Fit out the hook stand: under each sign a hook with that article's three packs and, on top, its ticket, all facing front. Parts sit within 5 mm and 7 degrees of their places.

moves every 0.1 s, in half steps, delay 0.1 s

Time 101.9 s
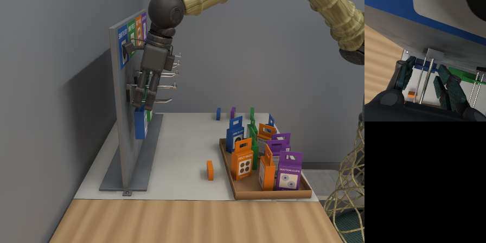C523 R478572462472596501503499600057e589490528

hold
hold
hold
hold
R520496499
R542490498
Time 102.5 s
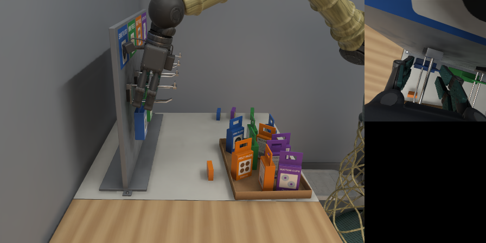C523 R479571462472596501503499600062e590488529

R573482497
R599476496
R610478498
R614482507e577426514
R611492518e575430522
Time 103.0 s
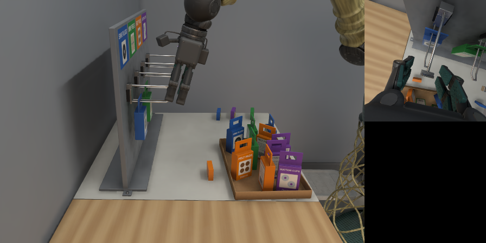C523 R505567462472596501503500600062e609469530

R610504531
R607516544500498497500
R601524552
R599528558
R597530560
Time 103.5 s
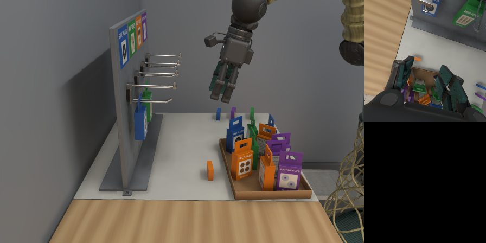C523 R534571474472596500502500600062e629453537

R597528560501498496500
R596528558e550466535
R597530560e552470532
R596530558
R591528554500498497500
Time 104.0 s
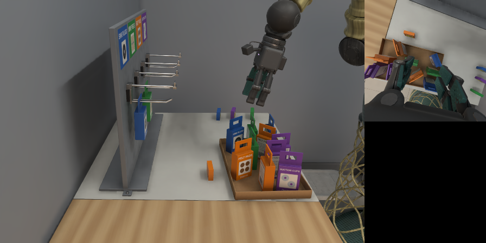C523 R560580490473596500501500600062e646444544

R584526550
R567526543
R551524530
R529524516
R512524508
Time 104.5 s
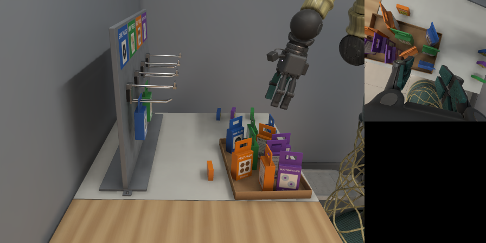C523 R577587500473596500500500600062e655441547

R503516503
hold
hold
hold
hold
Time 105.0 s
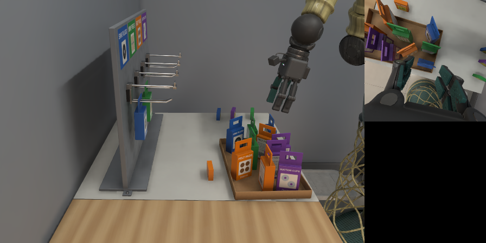C523 R578589500474597500500500600062e654441546

R500500500
hold
R501506501
R500518503
R499530504
R499536504500500503500
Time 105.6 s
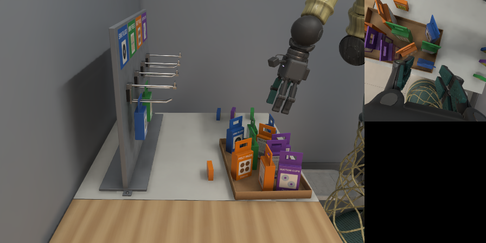C523 R578591501474597500500500600062e652442543

R502536504
R501536501
R500534500
R500530500
R501520501
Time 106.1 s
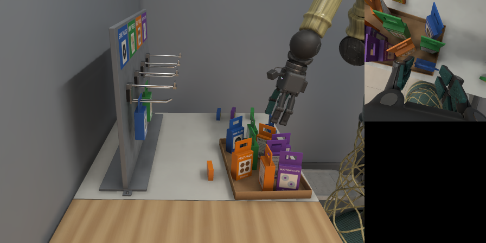C523 R577601501473596500500500600062e649446536

R501508501
hold
R500500500500500500491
hold
hold
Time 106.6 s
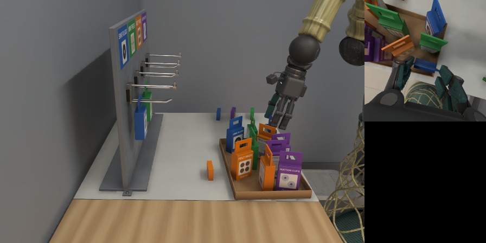C523 R577603501473596500500500600057e648447535

hold
hold
hold
R501480499
R500456497
R500424500e527468560
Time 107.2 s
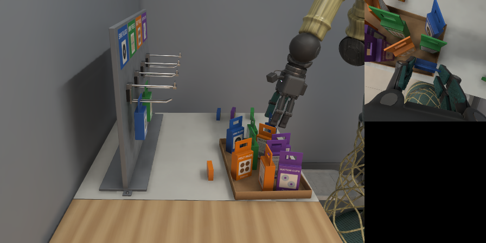C523 R577599501473596500500500600055e651445538

R500402500e537462575
R496390499
R490394493
R468416479
R446442464501502499500
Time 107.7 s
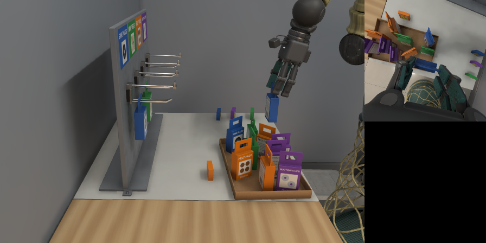C523 R574572499473596500500500600055e660437555

R423472448
R407490439500502500500
R402498435e422534455
R402500435e420538457
R401502433499502501500e423542454
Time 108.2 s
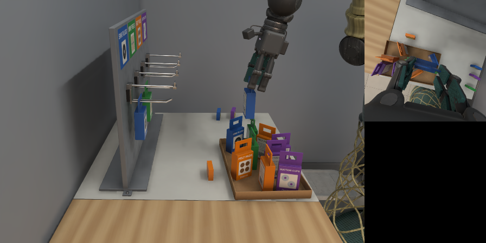C523 R550567484474597501501500600055e641444546

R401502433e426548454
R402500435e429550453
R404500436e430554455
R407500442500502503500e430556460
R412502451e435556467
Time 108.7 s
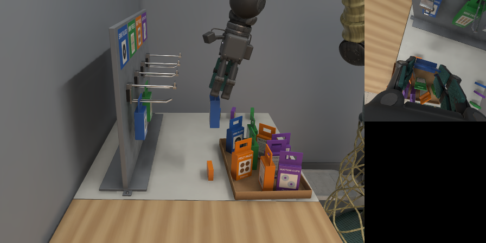C523 R523567467474597502503499600055e621459534

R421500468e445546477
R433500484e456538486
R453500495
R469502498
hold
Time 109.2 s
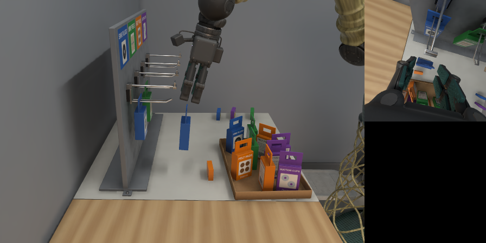C523 R507567462474596502503499600053e609468531

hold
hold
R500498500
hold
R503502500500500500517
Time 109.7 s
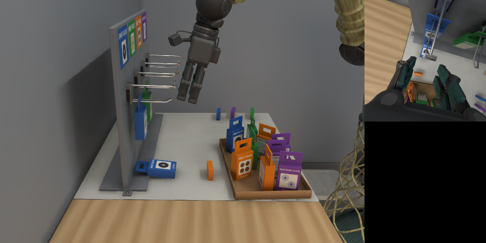C523 R506567462473596501503500600053e609468531

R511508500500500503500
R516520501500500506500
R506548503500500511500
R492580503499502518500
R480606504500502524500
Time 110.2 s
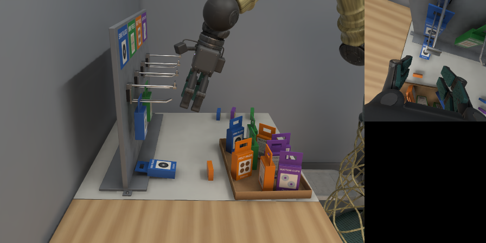C523 R507578463465594502504500600070e613469526

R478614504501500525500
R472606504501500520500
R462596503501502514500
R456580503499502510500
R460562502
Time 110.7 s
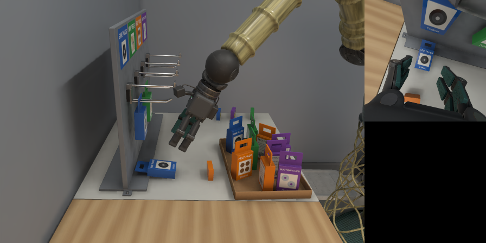C523 R498605464451587503505500600070e611485509

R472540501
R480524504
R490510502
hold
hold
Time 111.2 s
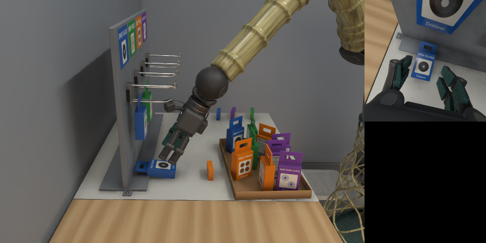C523 R493612464450587502505500600070e607490508

hold
hold
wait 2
R493514499500498500500
R486530498
R483538498500498500500
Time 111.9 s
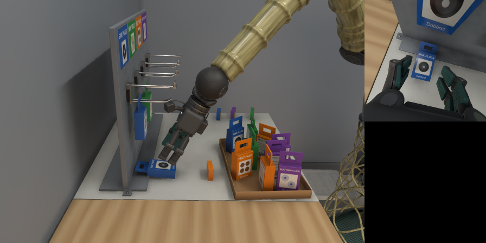C523 R492614464450587502504500600070e605493508

R484536499
R489532500500498500500
R489528498e482520502
R493518499
hold
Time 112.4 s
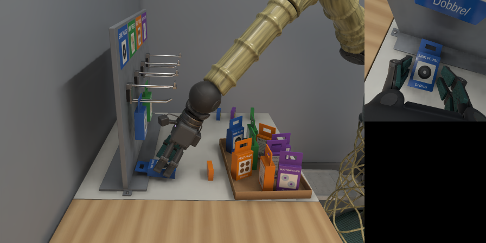C523 R488623464450587501503500600070e600499507

hold
R501498501499500501483
hold
R500500500
hold
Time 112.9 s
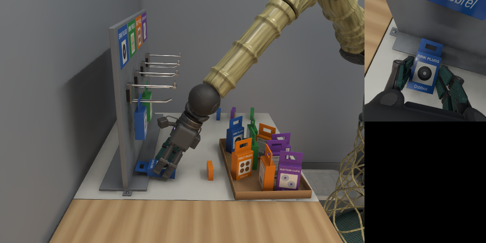C523 R488623464450587501503501600056e600499507

hold
R500500500500500500497
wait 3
R507484501
R517468505500502500500
R532464521500510500500
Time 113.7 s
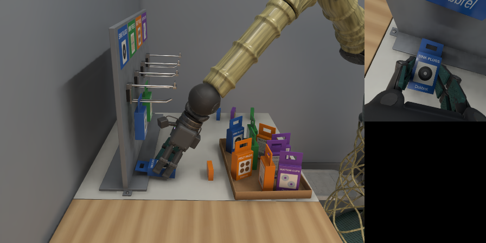C523 R489621464450587501503501600055e602496508

R546472542501522499500
R556476566501536496500
R564480587500550494500
R561488599498564496500e544474491
R552496603500576494500e514480508
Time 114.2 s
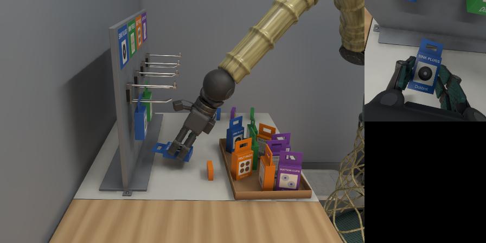C523 R504614481455588516535501594055e616486504

R538506603498580493500e491492513
R530512601497582494500e475498521
R530514598497582494500e464500527
R528512597496580496500e467502524
R523514587497574497500e471506520
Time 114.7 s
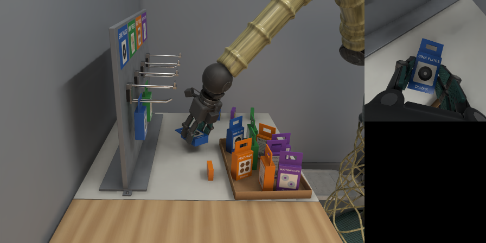C523 R513616505477590536586501552055e612484509

R521516568497560497500e474510514
R515518546499540499500e479510508
R508520524499522499500e483512504
R503522511e486516498
R502522504500504500515e490514496
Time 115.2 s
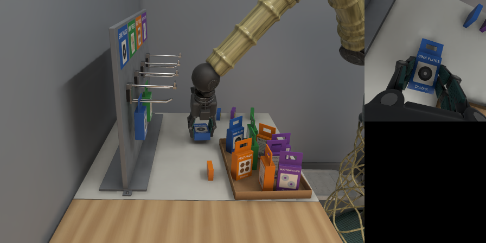C523 R518621521497592539600501507055e606486512

R501514501
hold
hold
R501496499
R500480500
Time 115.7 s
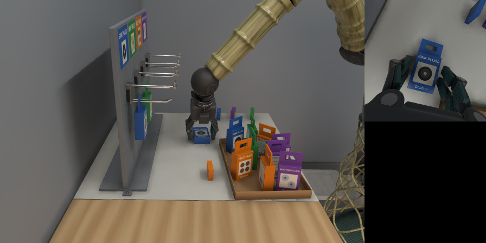C523 R518624522498592539600501505070e605488512

R500460500
R504454501490500499500
R510464507479500497500
R512482519460500496500e480434598
R515494528442500495500e466430634
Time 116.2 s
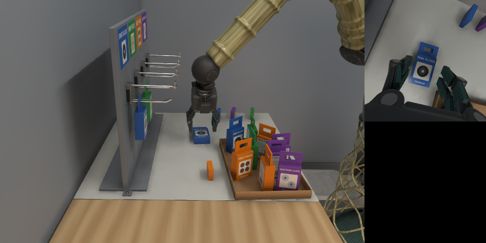C523 R520615522499596528600500505070e605476525

R511496535439500495500e456440658
R504496539446500497500e450458663
R500498538449500496500e449474668
R499496540450502495500e451490675
R498496544452502496500e452506676
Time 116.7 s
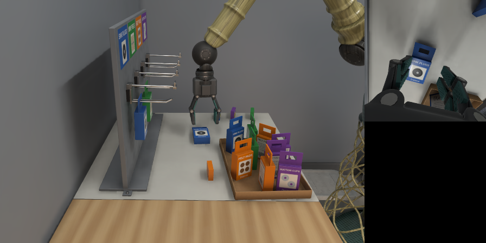C523 R522614532501597478600500505070e594466568

R495498547453500498500e458518673
R493498546453500498496e463532667
R492498541452500496500e465546659
R492500539446500497500e464562646
R489502536442500495500e466572626
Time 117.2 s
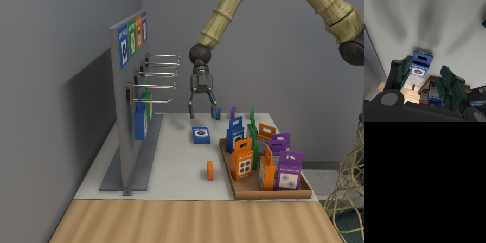C523 R520613544503578437600500505066e584476612

R487504526446500497500e466582610
R488506519452500496500e472586607
R492504512462500497500e480574587
R495502509474500498500e488554560
R499500501
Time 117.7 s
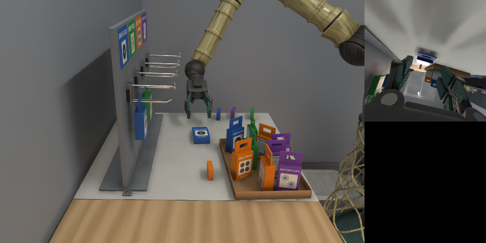C523 R517615550505543410600500505066e578495637

R501500499497502500500
hold
R503498497500500500500
hold
hold
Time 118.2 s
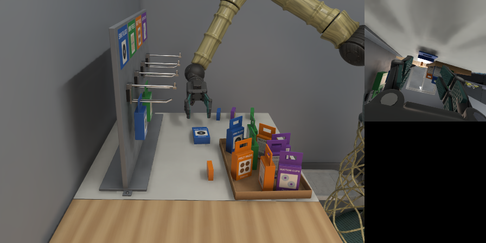C523 R517615550505540409600500505066e578496638

hold
hold
hold
hold
R502508491
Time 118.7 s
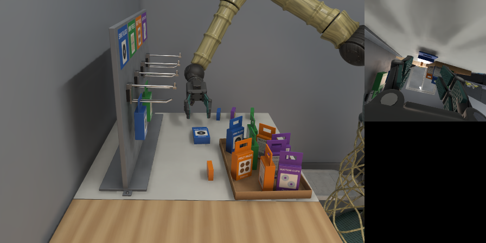C523 R517615550505540409600500505066e578496638

R505516480497500500500
R503522473
R503524473497500500500
R503520473497500500500
R505516474
